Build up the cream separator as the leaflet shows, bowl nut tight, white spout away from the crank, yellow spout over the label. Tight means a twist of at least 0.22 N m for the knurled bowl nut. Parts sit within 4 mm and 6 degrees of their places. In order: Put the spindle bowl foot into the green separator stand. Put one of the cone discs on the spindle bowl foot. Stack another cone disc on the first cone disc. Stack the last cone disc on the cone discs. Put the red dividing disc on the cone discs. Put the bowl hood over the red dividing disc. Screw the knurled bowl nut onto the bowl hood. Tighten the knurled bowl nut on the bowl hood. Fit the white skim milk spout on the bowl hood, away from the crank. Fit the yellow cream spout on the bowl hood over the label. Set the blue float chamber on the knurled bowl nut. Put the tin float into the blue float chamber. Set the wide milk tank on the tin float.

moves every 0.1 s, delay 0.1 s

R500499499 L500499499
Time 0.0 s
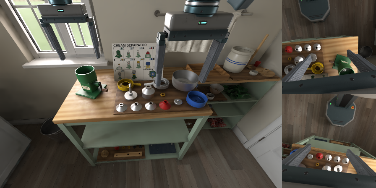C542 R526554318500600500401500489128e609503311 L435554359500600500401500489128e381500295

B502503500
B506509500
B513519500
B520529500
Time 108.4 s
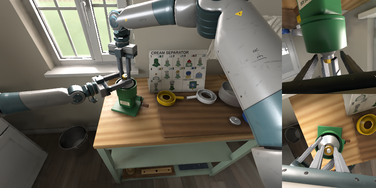C542 R475591380499600500588501453032e545510331 L478591382583500555445500583080e358567294

R501500498500574499500
R501500499500574499500
R502500499500574499500
R502500499499572500500
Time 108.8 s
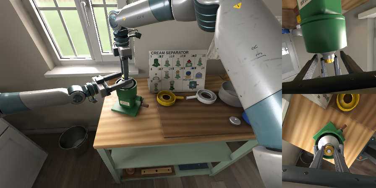C542 R475591380500600500530500405032e542505328 L478591382583500555445500583080e358567294

R502499499499560500500
R502499499500544500510
R502499499500526499500
R501498499500512499500
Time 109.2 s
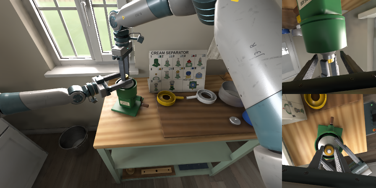C542 R476591380499600500464500407042e538501326 L478592382583500555445500583080e358567294

R501499499500497500500
R501499499500483500500
R502499499500463500500
R502499499500446500500
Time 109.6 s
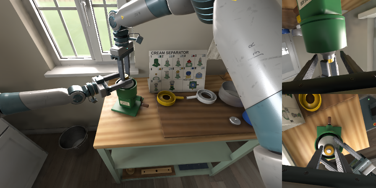C542 R475591380500600500459500409042e538501325 L478591382583500555445500583080e358567294

R501499499500434501500
R501499498500428501500
R501499499500426501500
R501499499501425501500e508518510
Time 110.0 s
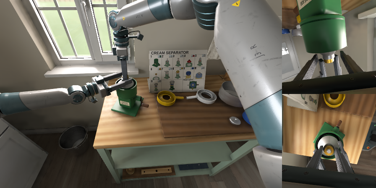C542 R475591380500600499519500402042e541505328 L478591382583500555445500583080e358567294

R501499499501425501500
R502499499501425500500
R501499498501424500500
R502499499500424500500
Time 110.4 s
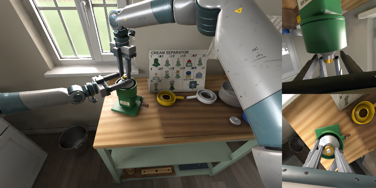C542 R475591380500600500583500445042e545509331 L478591382583500555445500583080e358567294

R501500499500425501500
R502499499500425501500
R501499499500425501500
R501499499500424501500e502516507
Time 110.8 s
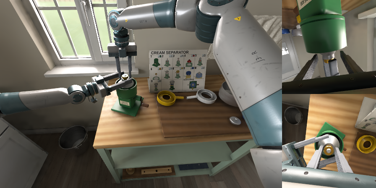C542 R476591380500600500598500521042e547515333 L478591382583500555445500583080e358567294

R501499499500425500500
R501499499501425500500
R501499498501425500500
R502500499500424501500
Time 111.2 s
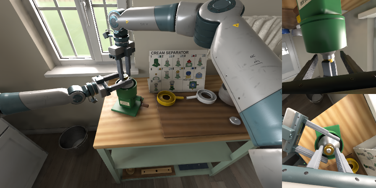C542 R475591380500600500554500584042e548519335 L478591382583500555445500583080e358567294

R502499499500424501500
R502500499500424500500
R501499499500425500500e498512503
R501499499500425500500
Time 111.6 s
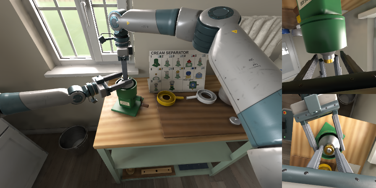C542 R476591380500600500477500597042e550524337 L478592382583500555445500583080e358567294

R501499499500425501500
R501499499500424501500
R502499499500424501500
R501499498501424500500
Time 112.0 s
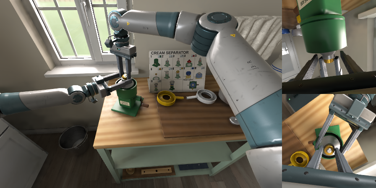C542 R476591380500600500414500551042e550527338 L478591382583500555445500583080e358567294

R501499499501425500500
R501499498501427500500e497508502
R501499499500440500500
R502500499500456500500
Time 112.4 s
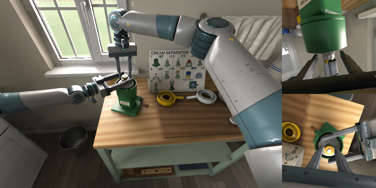C542 R475591380500600500403500475042e550530339 L478591382583500555445500583080e358567294

R502499499500474500500
hold
hold
hold
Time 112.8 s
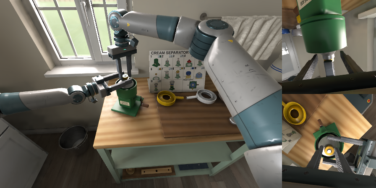C542 R476591380500600500420500440042e550531339 L478591382583500555445500583080e358567294

R501499499
R501499499500500500460
R501499499500500500460
R501499499500500500460
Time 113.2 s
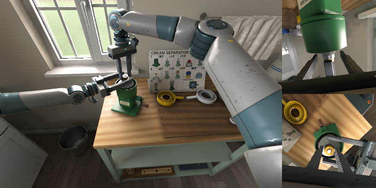C542 R475591380500600500421500439032e550531339 L478591382583500555445500583080e358567294

R501499499500500500490
R501499499500500500490
R501499499500500501490
hold
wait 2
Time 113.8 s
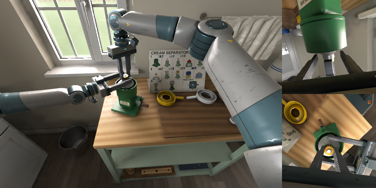C542 R475591380500600500421500439032e550531339 L478591382583500555445500583080e358567294

hold
hold
R501500499500508500500
R501501499500519500500
R501501499500537500500
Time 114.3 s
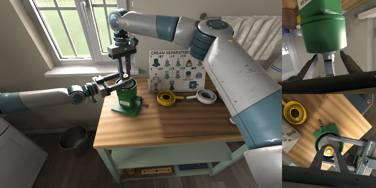C542 R475591380500600500419500442032e550531339 L478591382583500555445500583080e358567294

R502501499500552500500
R502501499500563500500
R502501499500568500500e498493498
R502501499500571500500
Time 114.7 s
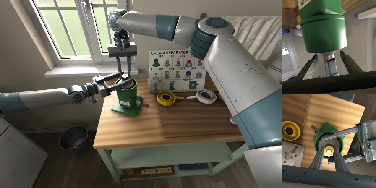C542 R475591380500600500401500490032e550530339 L478591382583500555445500583080e358567294

R502501499500572500500
R502501499500572500500
R502501499500572500500
R502501499500572500500
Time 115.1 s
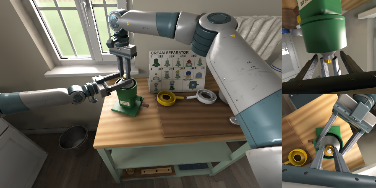C542 R475591380500600500420500561032e550527338 L478591382583500555445500583080e358567294

R502501499500572499500e495491497
R501501499500572500500
R501500499500571500500
R501500499500571500500
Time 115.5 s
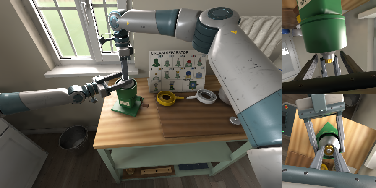C542 R475591380500600500484500599032e550524337 L478591382583500555445500583080e358567294

R502500499499569500500
R502500499499558500500e493492497
R502500498499543499500
R501500498500525499500
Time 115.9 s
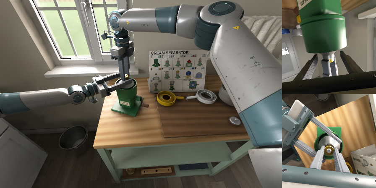C542 R475591380499600500551500586032e549520336 L478592382583500555445500583080e358567294

R502500498500513499500
hold
hold
R502500499
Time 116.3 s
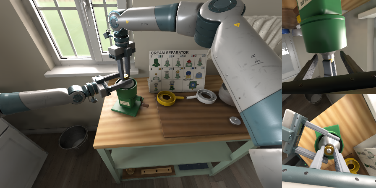C542 R475591380499600500564500577032e549518335 L478591382583500555445500583080e358567294

hold
L502499499500500500460
L502499499500500500460
L502499499500500500460
L501499499500500500460
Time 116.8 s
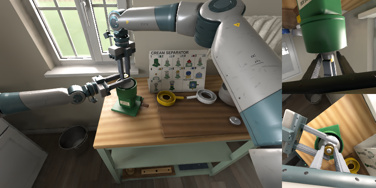C542 R475591380499600500564500577032e549518335 L478591382583500555445500583041e358567294

R502500498500501500500
R502500498499507500500
R502500498499514500500
R502500498499520500500
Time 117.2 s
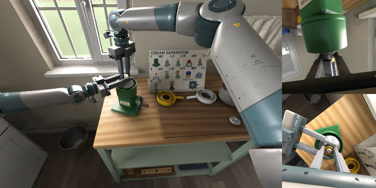C542 R475591380500600500565500576032e549518335 L478591382584500555445500584040e358567295

R502500498499524500500
R502500498499526500500
R502500498499526500500
R502500498499526500500
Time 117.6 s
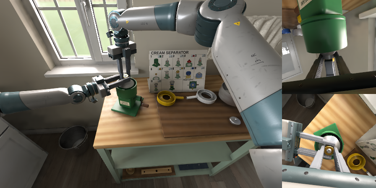C542 R475591380499600500580500560032e548517335 L479591382584500554446500584040e358566295

R502500498500525500500
R502500499500520500500
hold
hold
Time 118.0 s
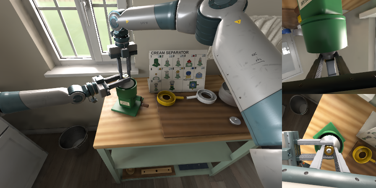C542 R475591380499600500592500539032e548516334 L479591382584500554446500584040e358566295

R501500499
hold
hold
R501500499500501500514 L500499500500498500536
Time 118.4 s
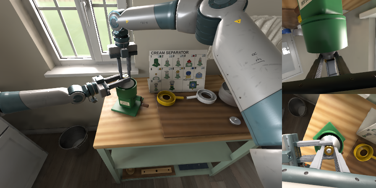C542 R476591380500600500594500534032e548516334 L479591382584500554446500584040e358566295

hold
hold
hold
R501497499 L500499498
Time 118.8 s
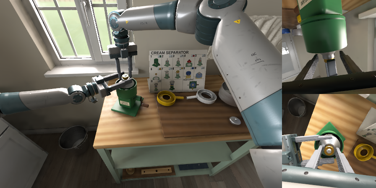C542 R475592380500600500594500533046e548516334 L478591382583500555445500583076e358567294

R501489499 L493500493
R503481499 L483500486
R514474500500499500500 L468499476
R528472501500497500500 L455498466e469481463
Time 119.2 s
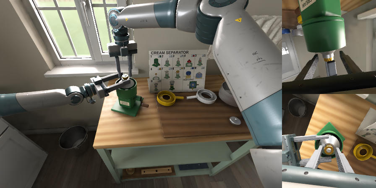C542 R476589380500600500594500533046e547515333 L475592380583500555445501583076e356567292

R548476503500496500500 L445498459e465473455
R563483504500495500500e550492496 L441498456e464471449
R574491506500494500500e559497496 L438499454
R578497507500493500521e561500495 L437498454
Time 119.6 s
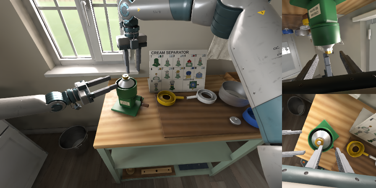C542 R489582381500600500593500537046e558511332 L458591369583500556444500583076e346561280

R578503506500493500500e561505494 L437498454
R578509506499493500523e559509493 L440499455
R577515506500494500500 L446499460e479495442
R576520506499494500521 L454499466e483504447
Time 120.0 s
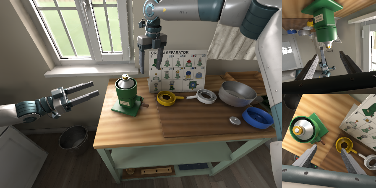C542 R513583384499600500590500544086e577511330 L439591356583500556444500583076e336554260

R574526506500494500500 L465500474
R573530506500493499520 L475500481
R572533506500493499500 L485499488
R572534506500493499500
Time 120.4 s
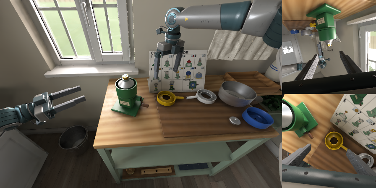C542 R535591386499600500587500550128e595517327 L427591348583500556444500583076e331555246

R571533505500494500500
R571534505500494500500
R571533505500494500500e537523485
R571534505500493500500e534523485
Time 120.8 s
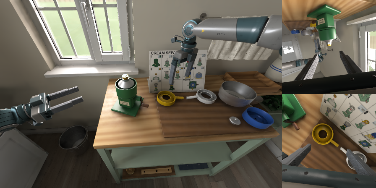C542 R556601388499600500583501556128e609524322 L426591347583500555445500583076e331555243

R571534505500493500500e531523485
R570534506500494500500e528524486
R571534506500494500500
R570534505500494499500
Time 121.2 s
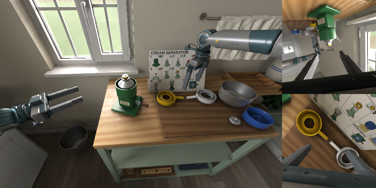C542 R577612390499600499579501562128e619531317 L426591348583500555445500583076e330555243

R569533505501494500500
R565533505501494499500
R558531504501494500500
R548528503
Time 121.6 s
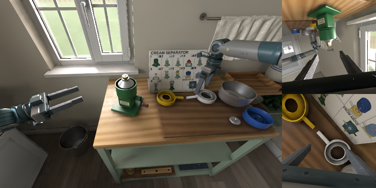C542 R598622391499600499575501567128e627539313 L426591348583500555445500583076e330555243

R535523502500496499500
R523518501
R513511500
hold
